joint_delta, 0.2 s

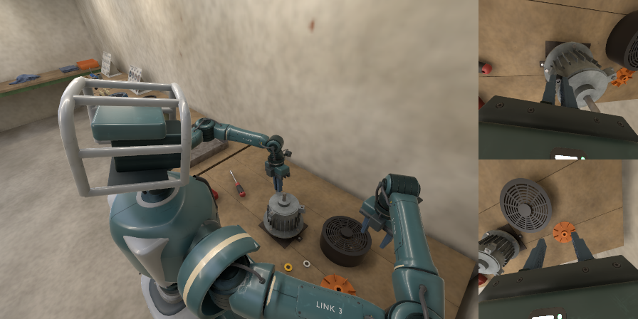R joints 89 63 -82 93 -89 98 -140, 476 -361 253, 0 1 -100, -16 -99 -1, 50. L joints 90 20 -98 82 -78 75 -129, 485 26 173, -10 -19 -98, -14 -97 20, 11. Torso joints 443. Base. Camera -29 -423 869, 46 64 -61, 76 -64 -10

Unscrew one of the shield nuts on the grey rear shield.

R498500504500499502500500 L520496472500521484776498 B500500500
